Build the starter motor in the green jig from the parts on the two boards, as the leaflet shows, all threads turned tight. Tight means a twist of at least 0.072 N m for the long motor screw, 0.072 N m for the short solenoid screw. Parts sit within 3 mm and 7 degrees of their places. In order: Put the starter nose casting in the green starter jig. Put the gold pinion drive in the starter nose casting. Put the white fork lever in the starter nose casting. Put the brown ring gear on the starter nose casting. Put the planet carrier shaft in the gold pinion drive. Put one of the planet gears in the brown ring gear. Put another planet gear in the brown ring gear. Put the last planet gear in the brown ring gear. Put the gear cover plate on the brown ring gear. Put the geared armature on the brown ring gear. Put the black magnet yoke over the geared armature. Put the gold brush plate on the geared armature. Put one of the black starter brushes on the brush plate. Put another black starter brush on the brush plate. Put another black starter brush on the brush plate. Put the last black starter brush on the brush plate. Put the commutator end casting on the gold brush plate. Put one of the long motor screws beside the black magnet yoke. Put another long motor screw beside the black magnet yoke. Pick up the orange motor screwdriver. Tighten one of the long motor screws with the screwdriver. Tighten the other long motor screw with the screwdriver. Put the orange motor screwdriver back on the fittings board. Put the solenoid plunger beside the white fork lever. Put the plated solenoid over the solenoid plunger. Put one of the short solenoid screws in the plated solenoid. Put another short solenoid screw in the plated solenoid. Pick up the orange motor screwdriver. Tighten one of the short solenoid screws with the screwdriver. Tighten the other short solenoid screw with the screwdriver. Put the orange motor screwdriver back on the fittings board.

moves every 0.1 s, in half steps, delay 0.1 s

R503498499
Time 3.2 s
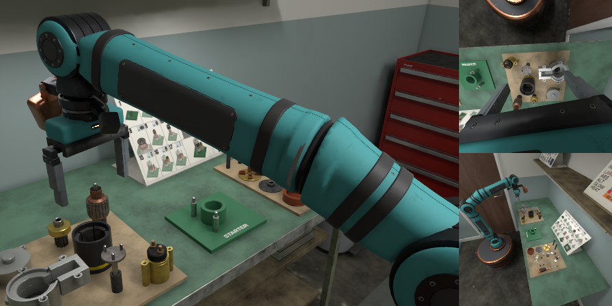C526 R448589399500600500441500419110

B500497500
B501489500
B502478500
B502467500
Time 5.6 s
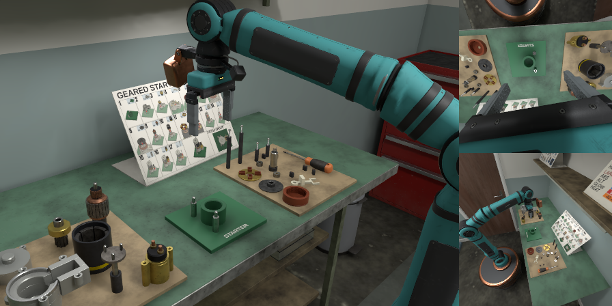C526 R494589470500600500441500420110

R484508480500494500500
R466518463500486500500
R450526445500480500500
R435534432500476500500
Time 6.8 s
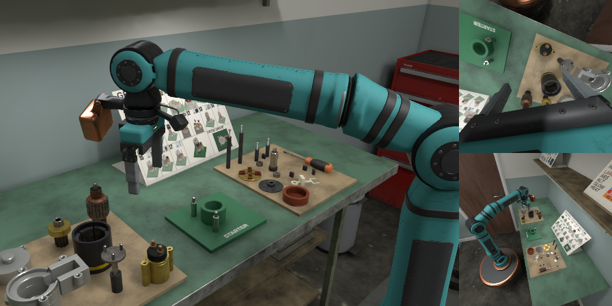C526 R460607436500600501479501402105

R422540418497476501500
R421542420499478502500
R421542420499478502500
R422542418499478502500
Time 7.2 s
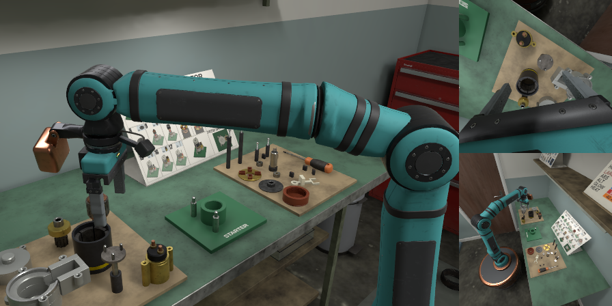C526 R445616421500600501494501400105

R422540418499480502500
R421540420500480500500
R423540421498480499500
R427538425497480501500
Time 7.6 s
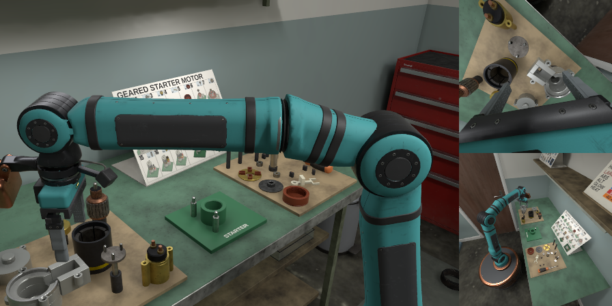C526 R430624406500600501508501400105

R437534433499482502500
R454522452499486502500
R470514467
R487504486499496502500
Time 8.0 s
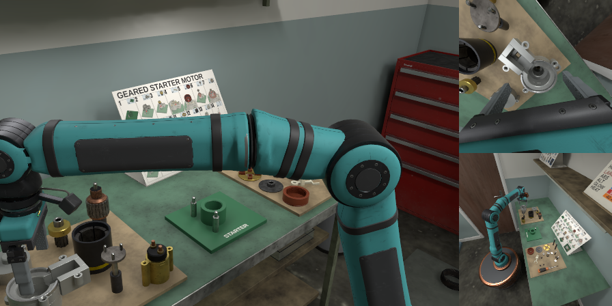C526 R418630394500600501519500402105

R497500494
hold
hold
hold
hold
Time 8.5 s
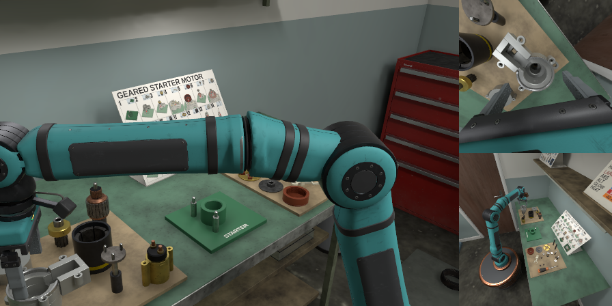C526 R417631393500600500520500402105

hold
R503496502
R505494503
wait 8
R503510499
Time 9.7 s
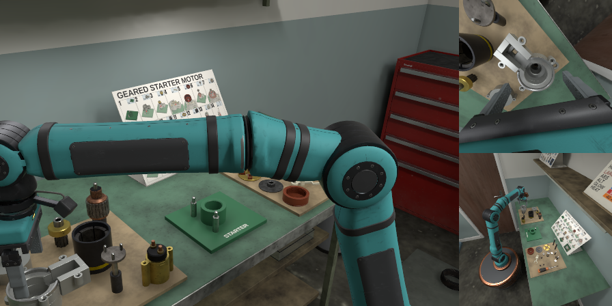C526 R417630393500600500520500402105

R503524499498500499500
R503542499
R503552499
R503546499
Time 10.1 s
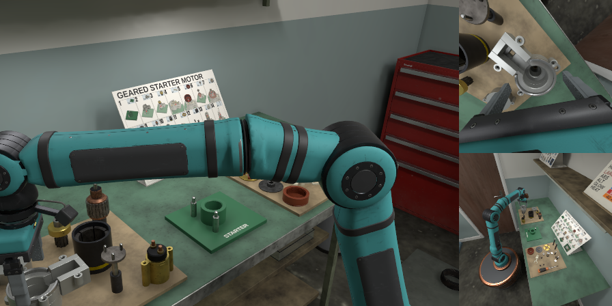C526 R417636393500600500520500402105

R503532499
R504516500
hold
hold
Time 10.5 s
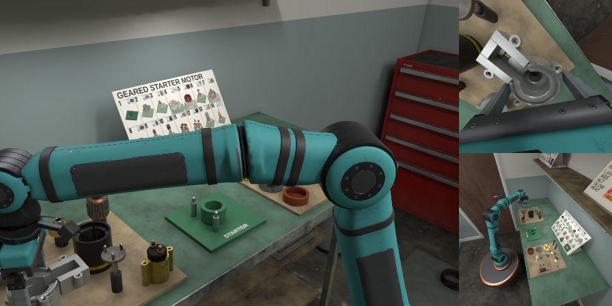C526 R417642393500600500520499402105

R502496501500500500468
hold
hold
hold
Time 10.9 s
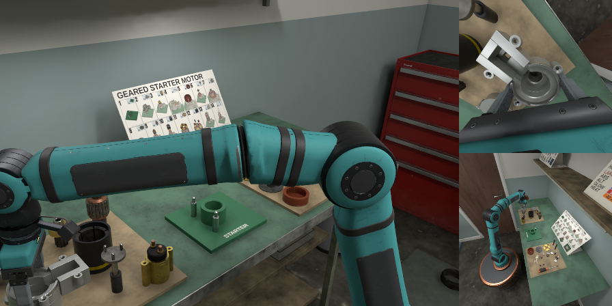C526 R417642393501600500520499402086

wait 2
R503484499
R503470499
R503448499
R503436502
R503434502
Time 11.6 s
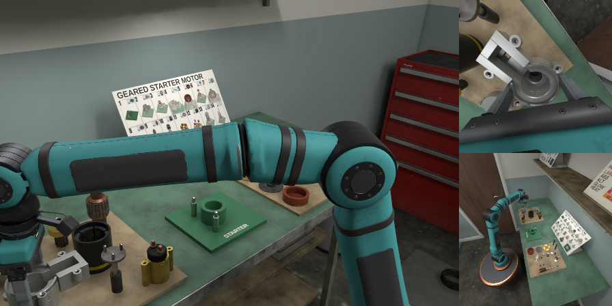C526 R417638393500600499520499402086

R503440502
R505432503
R507418508
R520402522
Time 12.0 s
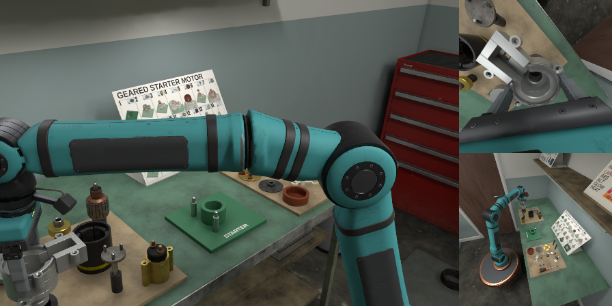C526 R418628393500600499520499402086

R533396539
R548408561
R562428578500498500500
R571456590500496500500
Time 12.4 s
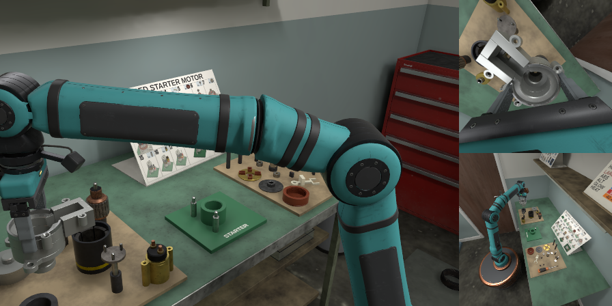C526 R422610400500600499520499402086

R575476596502496501500
R576494597502496501500
R576504597
R578508598501496498500
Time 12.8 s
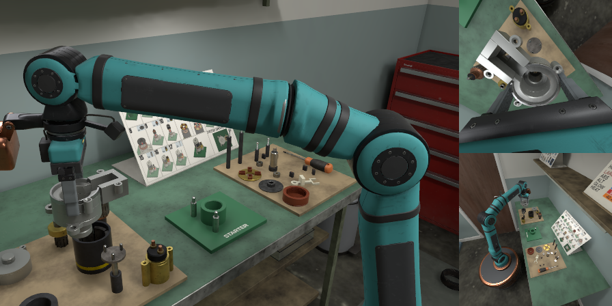C526 R435606417500600499522499403086

R578510598
R578510598
R578512598503498499500
R578512598
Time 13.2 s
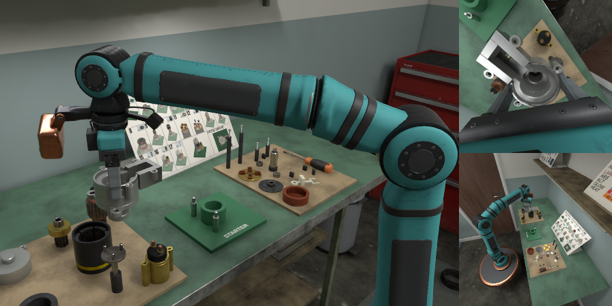C526 R449608435500600499524499403086

R578510598
R576510597
R576510597500502500500
R576512597500504500500
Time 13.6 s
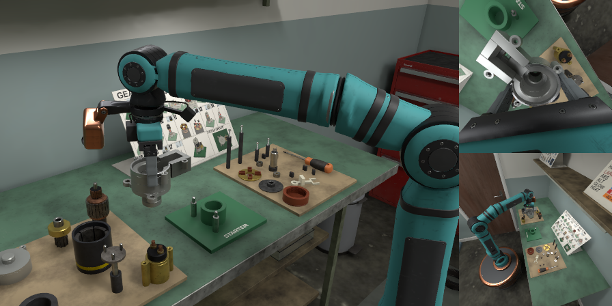C526 R463611453500600499525499403086

R578512598
R577512600503504499500
R578512598503504499500
R576512597503504499500
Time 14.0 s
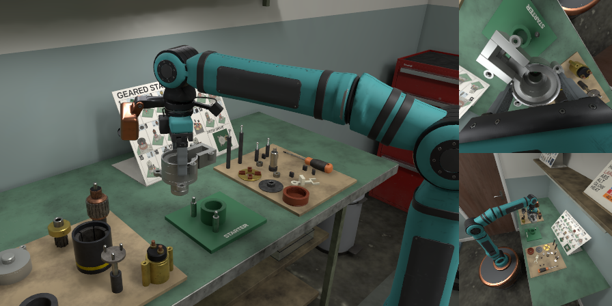C526 R477615472499600499523499403086

R575512596501504498500
R570512592
R565510581501502498500
R548506561503502499500
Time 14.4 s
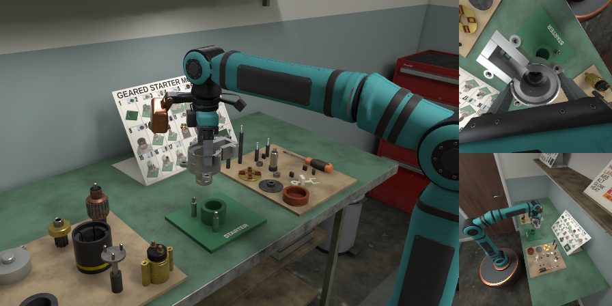C526 R491618490499600499521499402086

R533502539
R516498520
hold
hold
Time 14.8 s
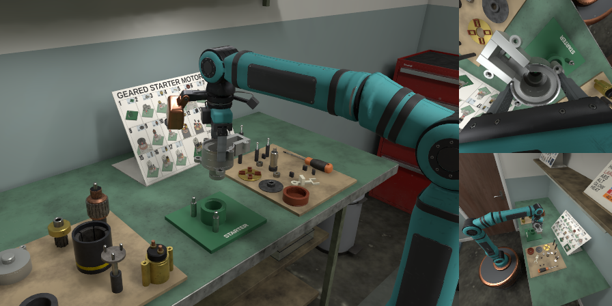C526 R498619498499600499520499402086

hold
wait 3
R500496496
R500496496501500498500
hold
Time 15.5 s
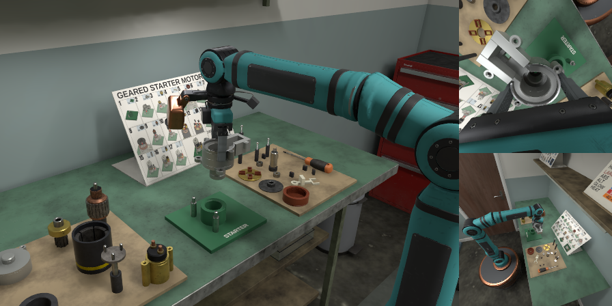C526 R498619499500600500520500402086

hold
hold
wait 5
R501494487
R499494470
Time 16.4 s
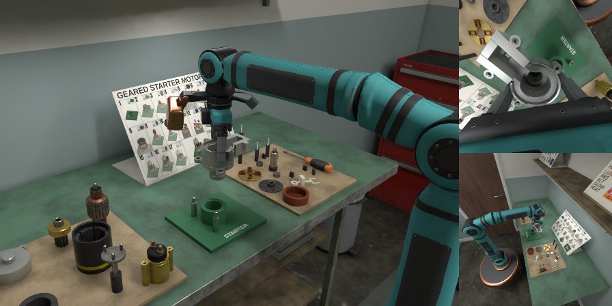C526 R498620498500600500520500402086

R496494445
R494496428
R493502425
R495512435
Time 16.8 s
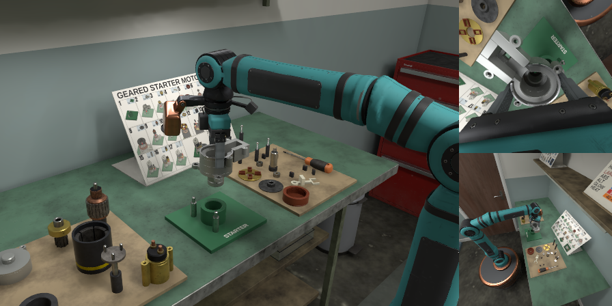C526 R497620488500600500520500402086

R496520457
R499524477
R499522493
R501520498
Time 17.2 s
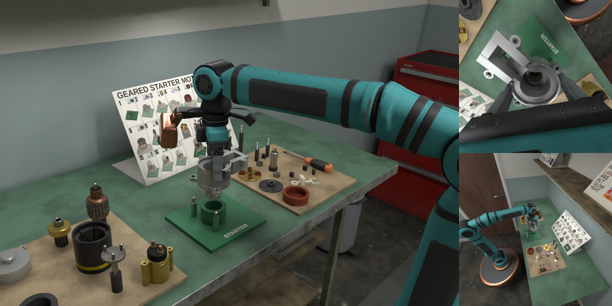C526 R496625481500600500520500402086

R503516499501500498500
R503514499
R503514499
R501514498
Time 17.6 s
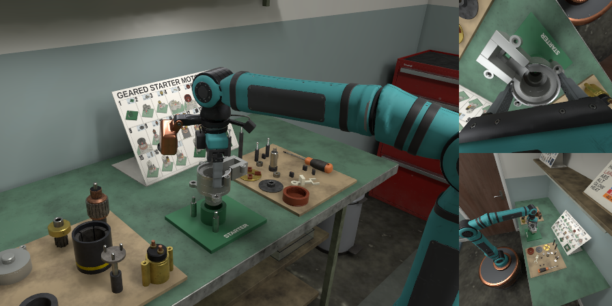C526 R496629481501600500520500402086

R501512498
R501510498
R503506499
hold
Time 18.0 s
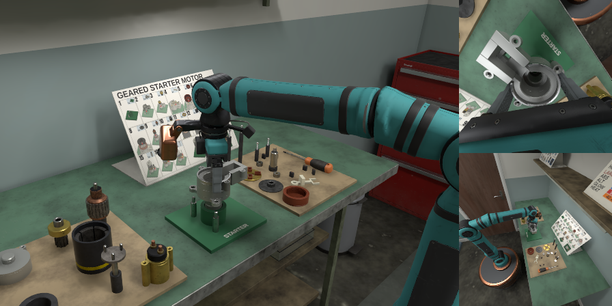C526 R496632481501600500520500402086

hold
hold
R501504498
R501514498
R501518498
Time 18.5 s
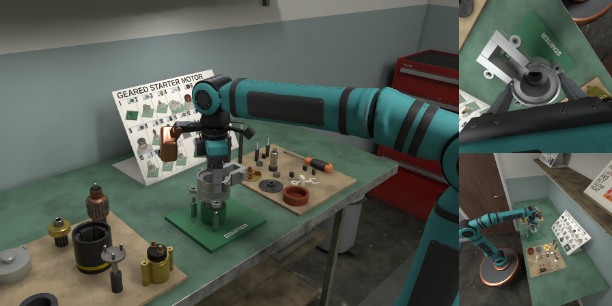C526 R496633481501600500520500402086

R503518499
R503518499
R503520499
R501516498
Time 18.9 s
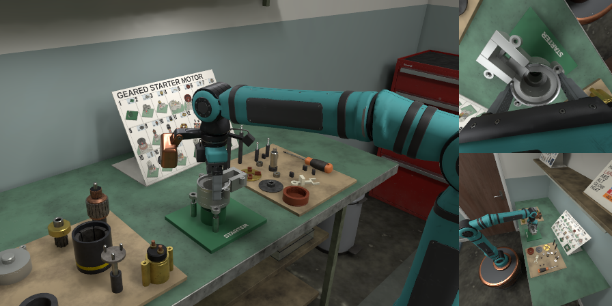C526 R496638481501600500520500402086

R501512498
hold
R502496501
hold
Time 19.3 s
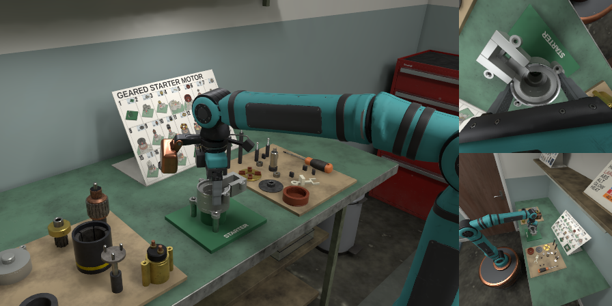C526 R496641481501600500520500402086

hold
R501496498
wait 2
R501498498500500500515
hold
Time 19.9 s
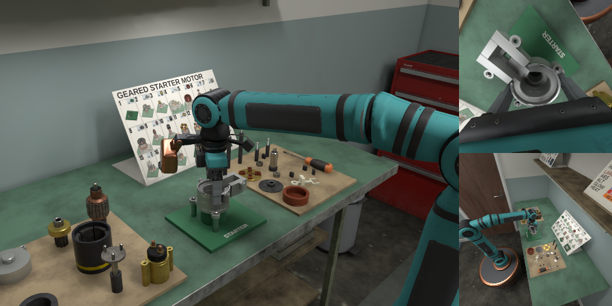C526 R496641481501600500520500402089

hold
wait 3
R503488499
R503472499
R499450497
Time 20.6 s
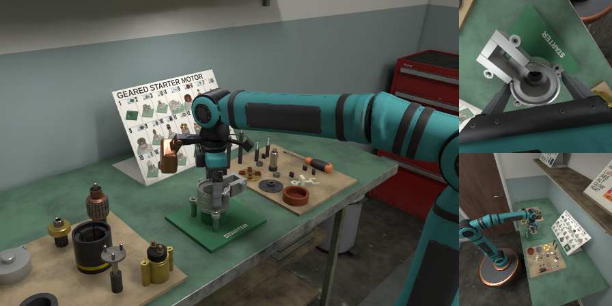C526 R496640481501600500520499402101

R492436493500502500500
R472440480500506500500
R449452465500508500500
R423472448500510500500
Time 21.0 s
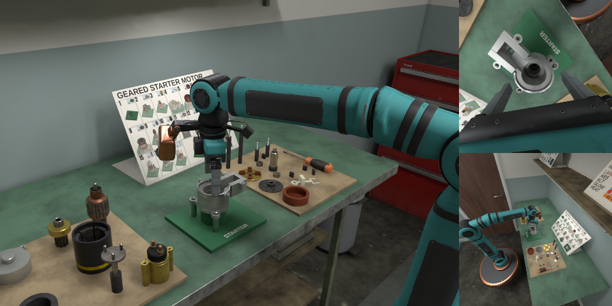C526 R494630480501600500518500402101

R409486438499510502500
R402498434499510502500
R398502437499508502460
R395504442500508500460
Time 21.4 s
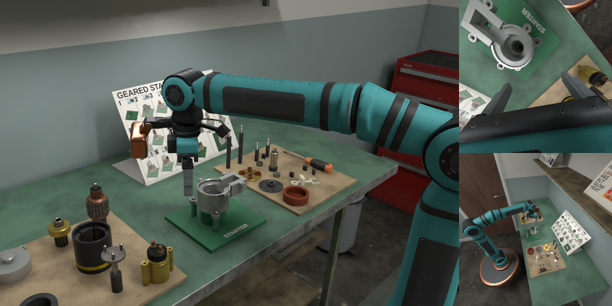C526 R478627469501600500512500401101

R391502449499508502460
R389502457499512502475
R388502463499514502500
R385502468499516502500
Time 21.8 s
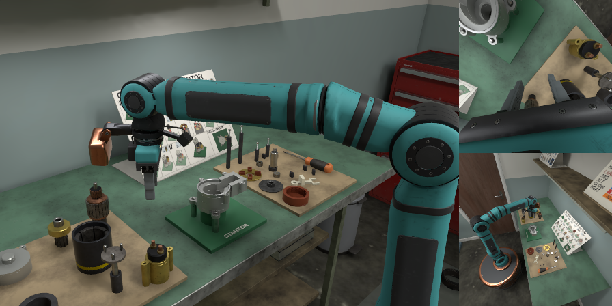C526 R457628459501600500506500400050

R384502475499518502500
R383502481501518503500
R382502485501516503500
R382504485499516502500
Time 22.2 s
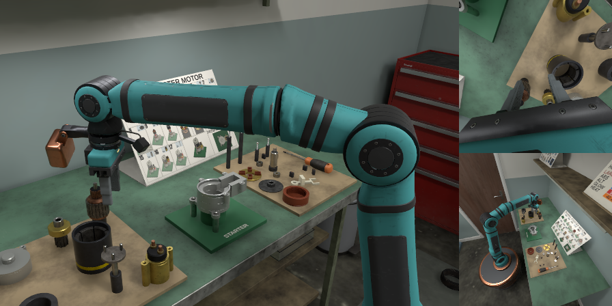C526 R435628454501600500495500400050

R384508486499518502500
R397522488500518500500
R417532493500516500500
R448536494499512502500
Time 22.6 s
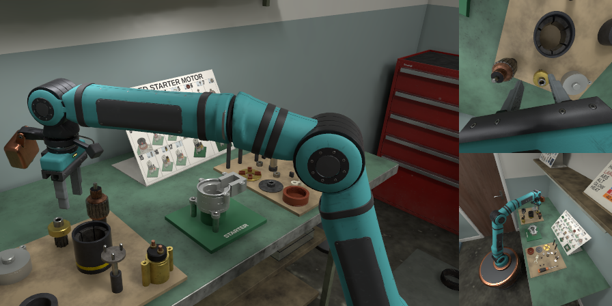C526 R413631452500600500484500401050

R477530496
R498516499
R502504501502502501500
hold
